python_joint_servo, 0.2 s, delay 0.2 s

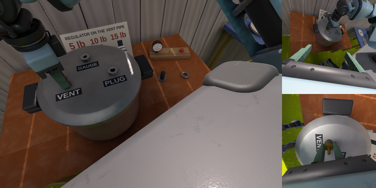R joints 150 8 -117 89 -57 71 158, 498 -3 248, 0 0 -100, 100 1 0, 26. L joints 117 87 -21 139 -45 79 39, 273 239 478, 45 -62 -65, -59 -75 31, 110. Torso joints 370. Base. Head -36 57. Camera 183 -41 538, 44 -32 -84, -59 -81 0
right.servo_j([2.623, 0.132, -2.040, 1.546, -1.000, 1.246, 2.750])
right.gripper.move(0.026)
left.servo_j([2.038, 1.523, -0.370, 2.426, -0.791, 1.382, 0.684])
left.gripper.move(0.110)
torso.move(0.370)
base.move(0.000, 0.000, 0.000)
head.move(-0.633, 1.001)

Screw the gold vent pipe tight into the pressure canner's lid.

right.servo_j([2.621, 0.129, -2.040, 1.542, -1.000, 1.247, 2.753])
right.gripper.move(0.038)
left.servo_j([2.037, 1.524, -0.370, 2.426, -0.791, 1.381, 0.683])
head.move(-0.631, 1.001)
